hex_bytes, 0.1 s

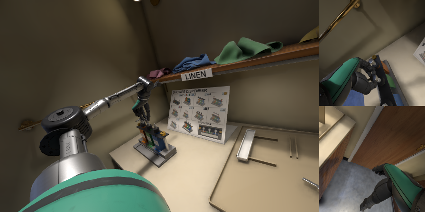R 371 345 -166, 0 100 0, 91 0 41, 96, tips 15 -12 123, 21 106 124, 4 106 125, -13 107 122, -28 104 102. L -143 235 647, 1 100 -1, 73 -1 -68, 16, tips 15 -32 124, 24 -63 125, 6 -63 125, -10 -43 56, -22 -42 51. Base. Head 67 9. Camera 439, -8 27 96, 96 27 0

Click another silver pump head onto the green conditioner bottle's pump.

8008008008008008000008008008008008008008008008008008008008008008008047FF81B800800800FB58007E67E680080D7F380081A7F3800800800800800800800800800800800
